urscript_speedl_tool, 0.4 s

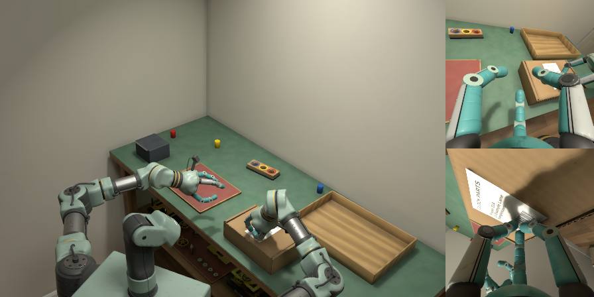R 137 1127 1290, -23 87 44, -78 11 -62, 6, tips 0 -12 147, 7 5 145, -11 6 146. L -1 1046 1426, 87 40 27, 48 -67 -57, 49, tips 0 33 147, 28 -16 147, -28 -16 147. Base. Camera 2016, 1 52 85, 100 -2 0

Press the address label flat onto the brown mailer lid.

speedl(in_tool([-0.014, -0.125, -0.018, 0.00, 0.00, 0.00]), a=5) # right
rq_move(239) # right
set_thumb([0.000, 0.000, 0.000]) # right
set_index([0.001, -0.001, 0.000]) # right
set_middle([0.000, 0.000, 0.000]) # right
speedl(in_tool([0.001, 0.000, 0.001, 0.00, 0.00, 0.00]), a=5) # left
rq_move(167) # left
set_thumb([0.000, 0.000, 0.000]) # left
set_index([0.000, 0.000, 0.000]) # left
set_middle([0.000, 0.000, 0.000]) # left
set_base([0.000, 0.000, 0.000])
